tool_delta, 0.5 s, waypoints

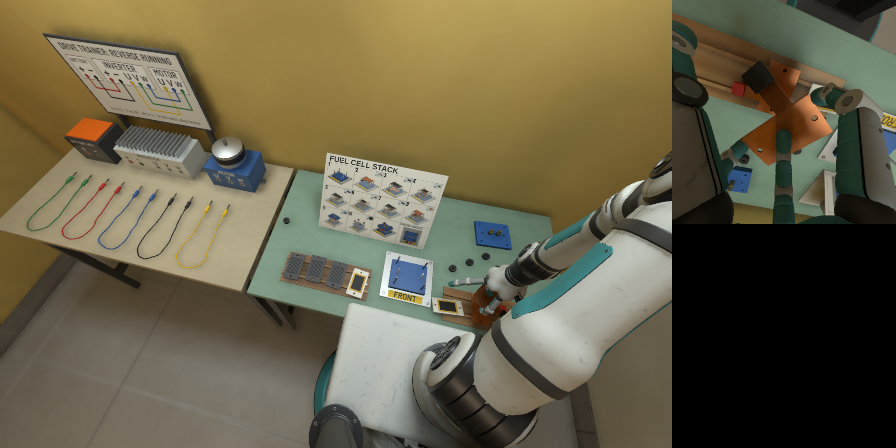R 475 842 252, 0 100 0, -66 0 75, 144, tips 0 -119 127, 56 -16 148, 69 95 129, 2 -4 136, -55 -16 148. Base. Camera 963, 0 86 51, 100 0 0

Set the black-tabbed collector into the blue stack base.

R549601499500500546501t500500501i488502499m500500500r500500500l512502499
